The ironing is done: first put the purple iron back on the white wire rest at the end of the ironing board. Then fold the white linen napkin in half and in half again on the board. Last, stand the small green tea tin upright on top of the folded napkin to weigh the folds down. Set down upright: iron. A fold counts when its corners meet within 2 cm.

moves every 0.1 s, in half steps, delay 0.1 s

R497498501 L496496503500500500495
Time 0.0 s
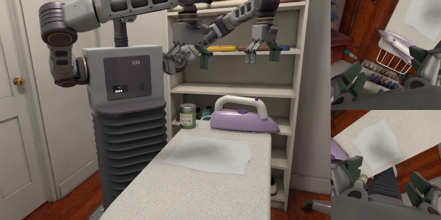C517 R514525455500600500408500461112e414485455 L594527514501600500408501460112e573486611

L493502501502494501500
L487510500503484504483
L475522497508468506500
L464536496511452510481
R496496500 L453546495514442513500
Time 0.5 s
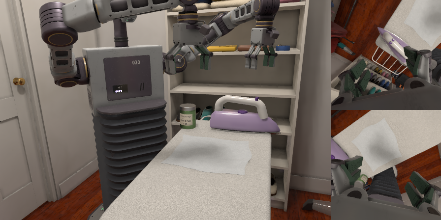C517 R514525455500600500408500461112e414485455 L590531513497600504417499444093e572485610

L451550496514436516488e494476475
L450558493512446512500
L448568492509462509500
R496498503 L456562494505478504500
L468544498
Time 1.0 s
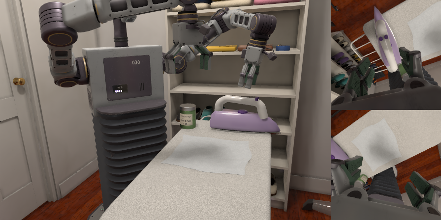C517 R514525455500600500408500461112e414485455 L578548511482598511452501413076e571480604

L482522500
hold
hold
L497496501
hold
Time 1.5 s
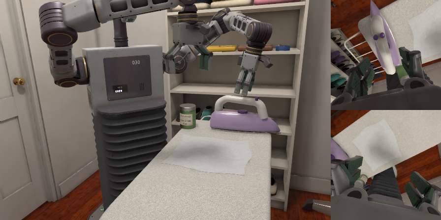C517 R514525455500600500408500461112e414485455 L575553510482598510453500412076e572481604

L495496502
L495494502
L495494502
hold
hold
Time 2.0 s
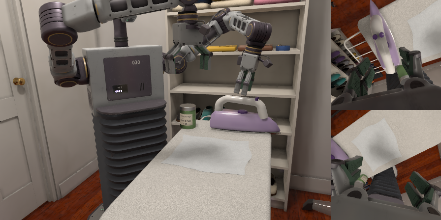C517 R514525455500600500408500461112e414485455 L574553510482598510453500412076e572481604

hold
L497510501500500500496
L497528501500500500488e507504490
L497550501e511508487
L499562502500500500497e514514485
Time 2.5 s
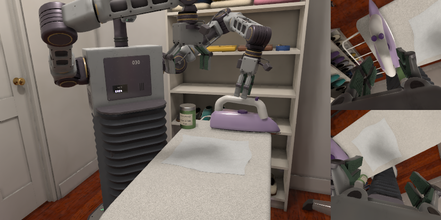C517 R514525455500600500408500461112e414485455 L574558510482598510453500412064e573482603

L499552502e516514486
L496534503e512512488
L496514503e506506492
L496502503e504504493
Le503502495
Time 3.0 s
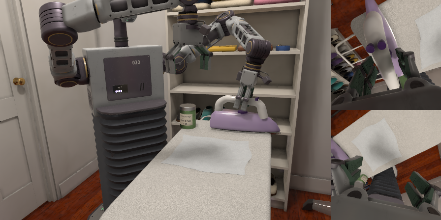C517 R514525455500600500408500461112e414485455 L575569510482598510453500412060e575484601

L497496501500500500460
L497498501500500500460
L497498501500500500460
L497496501500500500460
L496496503500500500472
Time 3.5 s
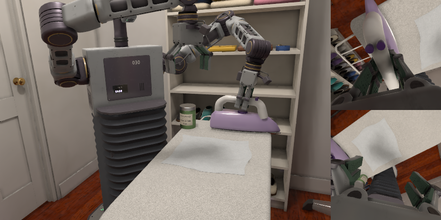C517 R514525455500600500408500461112e414485455 L574569510481598510453500412028e576485601

hold
hold
hold
L498484508
L497472516
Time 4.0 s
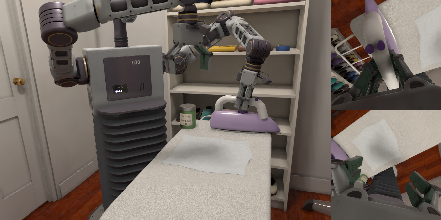C517 R514525455500600500408500461112e414485455 L574569510481598510453500412028e576485601

L494448530
L492428543498498499500e467478544
L492442558499496497500e454468549
L491468569499494497500e450474553
L489486577501494498500e448484557
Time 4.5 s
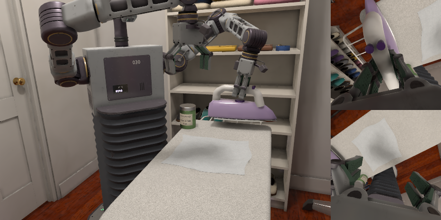C517 R514525455500600500408500461112e414485455 L573559522481598509455499411028e568480612

L491488582500492500500e440488560
L491492591502492501500e432488562
L489494595503492499500e426490560
L487500590501492498500e433504556
L489514573501494498500e461528552
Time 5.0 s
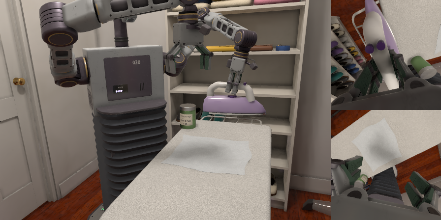C517 R515525456500600500408500461112e414485455 L571560546480598507462499408028e549477631

L493524550e493546541
L498524523e517548524
L500516504e524538510
L501502498e517518502
hold
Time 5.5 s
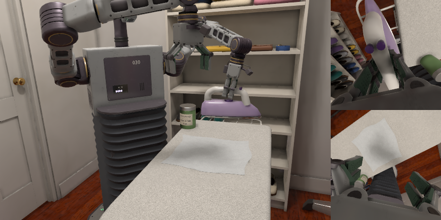C517 R515525455500600500408500461112e414486455 L570568554480598507463500407028e545487641

L496488503
hold
L497494501
L498502499e515512496
L498510499e521522499
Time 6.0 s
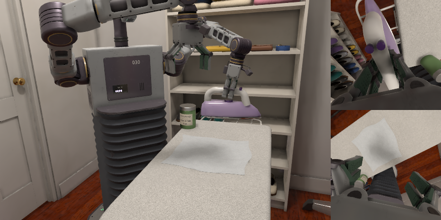C517 R514525455500600500408500461112e414485455 L570568554481598507463500407028e545487642

L498514499e521524499
L498512499e520518496
L498504499e513510495
L497506501500500500532e512506495
Le507502495
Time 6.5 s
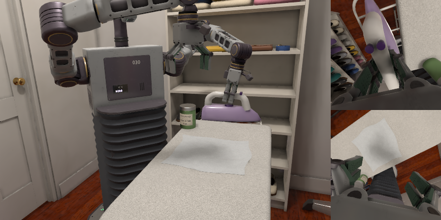C517 R514525455500600500408500461112e414485455 L571573554480598508463500407028e549492642

L496500503
hold
hold
hold
hold
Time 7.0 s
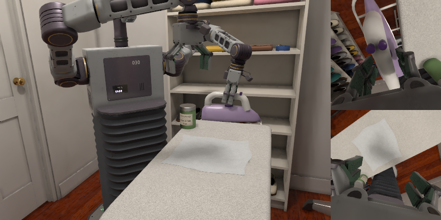C517 R514525455500600500408500461112e414486455 L571574554480598507463500407060e549492642

hold
R497508510500494500495 L497482501
R497524519500488500482 L497462501
R497548534500480500500 L498436499501500498500
R498566546501470498475 L499418493501500498491
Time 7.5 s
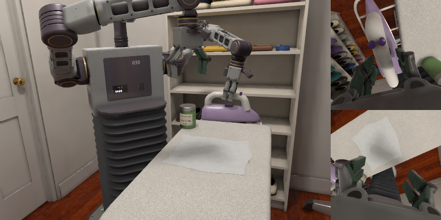C517 R514529458500600500411500455095e414487454 L570569554481598508463500407060e548492642

R499576553501464498500 L499424466497500492500
R500582555500462500476e510528489 L498448435494500486481
R499584557500462500500 L500486413493498483500
R499584557500462500477 L500524409494498481492
R499584557500462500500 L497558423495498487500
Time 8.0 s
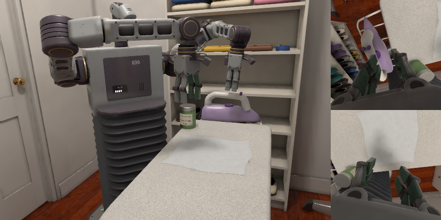C517 R515552473500600500431500427060e416494450 L571557539492600504464501407037e555492637

R498584559500462500478 L496582440495500491496
R498584559501462498500e528534498 L496592454495500493500
R499582557501464498490 L496590458496500494500
R498568546500476500500 L492566452
R499556533500488500500 L490542442497500496500
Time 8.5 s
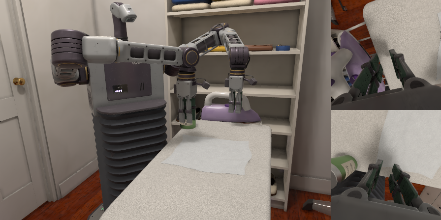C517 R515576488500600500461500408028e422504449 L571579523499600502464501407030e572498622

R498546526501494498500 L490528442
R497530519 L491516451498500499497
R497514512 L491506460e532572462
R496506507500500500500 L492500467
R497506505 L491500469
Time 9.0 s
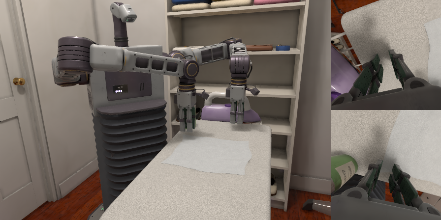C517 R516586493500600500464500407028e426509449 L569585509500600500464500407027e586517609

R497506505 L493500468
R497506505 L493500465e510608452
R498502504 L491500455e507600436
L489500446e504582424
R497498501 L488500443501502498500e501562420
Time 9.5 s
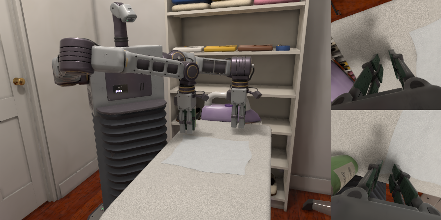C517 R516588495500600500465500407028e427510450 L568586498500600500465500406027e589543596

L486502438
L486506429
L486508429
L489506446e493518441
L492506467e501494467
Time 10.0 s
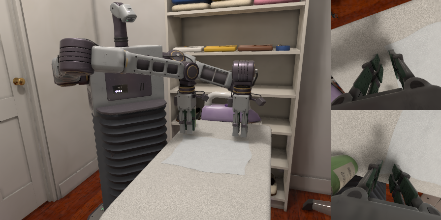C517 R516588494500600500465500407028e427510450 L565588479500600501464501407027e588560574

L495500487
hold
L499496502498500499500
hold
L497498501
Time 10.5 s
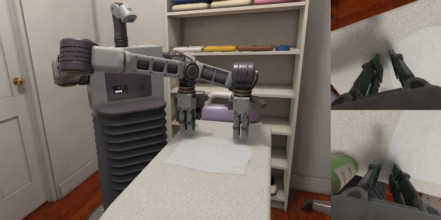C517 R516588495500600500465500407028e427510450 L565588476500600500464500407027e588559569

hold
R496496500
R495494502
hold
hold
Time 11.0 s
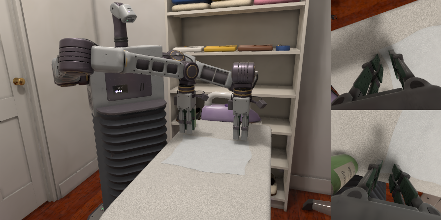C517 R515587495500600500465500407028e427510450 L565588476500600500464500407027e588559570

hold
R497500501500502500500 L500500500500496500500
R497504501500504500500 L502502501500492500500e502492501
R499506502500506500500 L502504501500488500500e504486502
R501506503500506500500 L503504499500486500500
R501508503500506500500 L503506499500488500500
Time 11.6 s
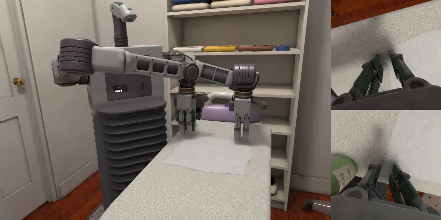C517 R516589495500600500461500408028e427510450 L566590476500600501471501404027e588557570

R499508502500506500500 L503506499500488500500e502496501
R499508502500504500500 L502506501498490499500
R499508502500504500500 L500504500498494499500
R499508502 L499506502
R497508501 L497506501
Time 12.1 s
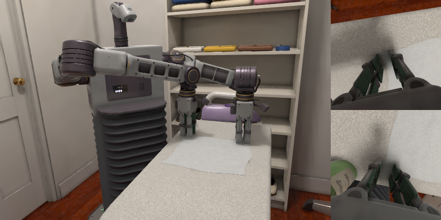C517 R516591495500600500457500410028e428511450 L567592476500600500479500402027e589556571

R497496501 L497496501
hold
hold
R497498501
hold
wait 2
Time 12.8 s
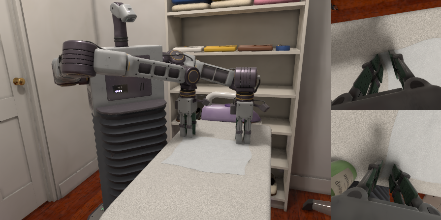C517 R516592495500600500457500410028e429511450 L567592476500600500479500402027e589556571

R497500501
R497504501
R496506503
R496506503
R497498501
hold
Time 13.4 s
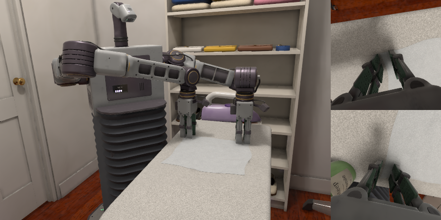C517 R516593495500600500457500410028e429512450 L567592476500600500479500402027e589556571

hold
hold
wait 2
R496500503499500497500 L497500501
R497500501499500497490 L497502501500500500491
R496502498 L496502498
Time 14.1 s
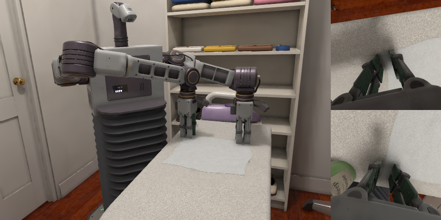C517 R516593495500600500457500410028e428512450 L567592476500600500479500402027e589556571

R494502495500500500482 L496502494502500501487
R493500492 L495502491
R493500492500500500495 L495502491500500500495
R493500492500500500495 L495500491500500500495
R493498492 L495500491
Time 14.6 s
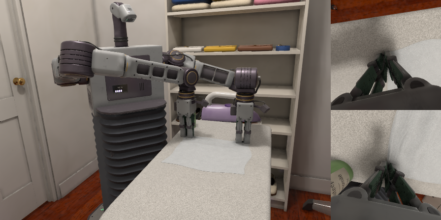C517 R515593493501600499457500410004e427512449 L566593474500600500479500402003e588557569

hold
R494496495 L496496494
R492478485503500499500 L493478483501500498500e498496472
R489456472 L487458472504502497500e500478451
R484448463505498498500 L483448463506504496500e500464440
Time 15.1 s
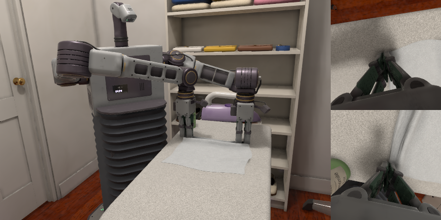C517 R514591491501600500457501410002e424511448 L565591471500600501479501402002e588558565

R483454463505498498500 L483452463506504496500e498462441
R487472476505498498500 L489470477e498476463
L496488494
hold
hold
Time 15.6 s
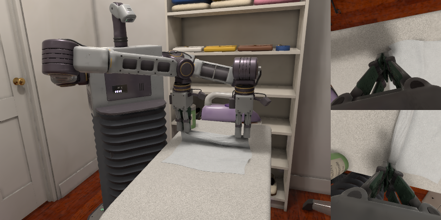C517 R511583483502600505459505409002e417510445 L562583463502600505477505403002e588550554

hold
hold
hold
R496498500
L497496501
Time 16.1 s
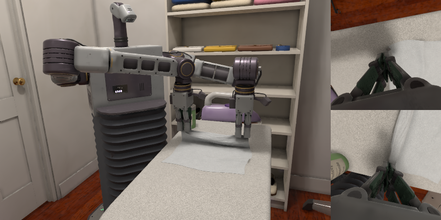C517 R512583483502600504459505409002e417510445 L563583464501600505477505403002e588550555

hold
hold
R495488493 L495488493501502498500e497490483
R491478482503498499500 L490478480503504499500e497472470
R484462463505498498500 L484460463505508498500e491460446
R478452449508496497500 L478450449507512495500e483452429
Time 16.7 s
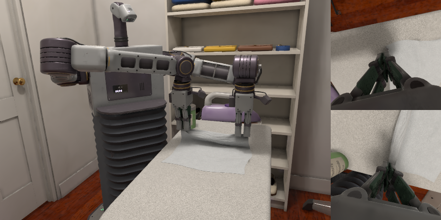C517 R511580480503600506460506409002e415509445 L562580460502600506475506403002e587547552

R474456434511494496500 L472454435510516494500e473436413
R472470424511494496500 L470468425512516495500e462432406
R471494417513494495500 L471490419512516495500e451438405
R471518417513494495500e476518490 L469516418512516495500e441444407
R472538422511496496500e462544486 L469538422509514495500e431464413
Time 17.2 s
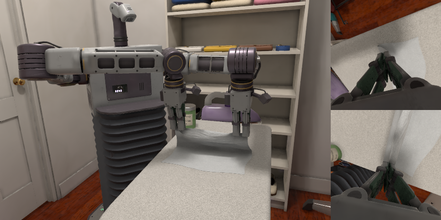C517 R504573460506598517465518408002e401512440 L554573440508598517461518410002e579531529

R472550429507498495500e467558486 L472550429507512495500e429496421
R476556439506498496500e478546491 L476554439504510495500e435518433
R482552451504498497500 L479554452504508497500e442526445
R487540472501498498500 L487546472e459524465
R493528488500500500513 L492532489498502499514e479518483
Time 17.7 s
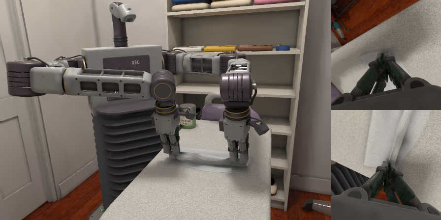C517 R498588442508597524468525409002e393522438 L548587423513596524454527415002e562529509

R498514499500500500500 L497520501e492512494
R501502503
hold
hold
hold
hold
